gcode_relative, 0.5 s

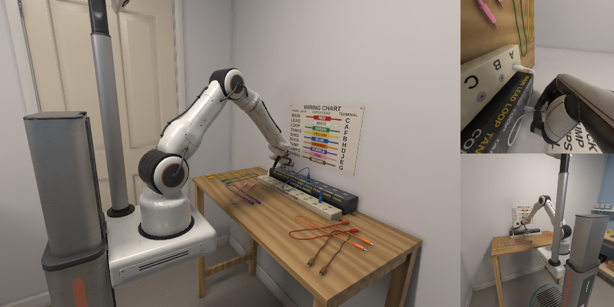R 825 256 108, 84 -1 -55, 1 100 1, 0, tips 23 56 154, 26 75 156, 9 62 92, -14 59 82, -30 58 74. Base. Camera -81 -642 472, 48 84 -24, 87 -50 1

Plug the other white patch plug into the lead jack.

G91 G1 X1.7 Y-0.7 Z-7.0
M100 (middle) 0.1 1.5 -1.3
M100 (ring) 0.1 1.0 -1.1
M100 (little) -0.5 0.5 -1.5
